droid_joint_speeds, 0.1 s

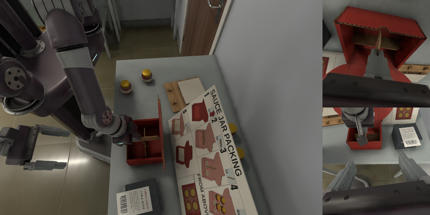R joints 80 -1 42 136 73 51 -6, 247 -288 221, 70 33 -63, 51 -85 12, 94. L joints -53 46 23 73 144 -39 -74, 415 -149 107, 33 17 -93, -42 91 2, 2. Torso joints 774. Base. Camera 572 -323 734, -16 46 -87, 94 33 1

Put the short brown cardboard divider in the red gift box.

[0.00, 0.00, 0.00, 0.00, 0.00, 0.00, -0.01, 0.00, 0.00, 0.24, 0.05, -0.14, -0.12, 0.12, 0.15, 1.00, 0.001, 0.000, 0.000, 0.00]
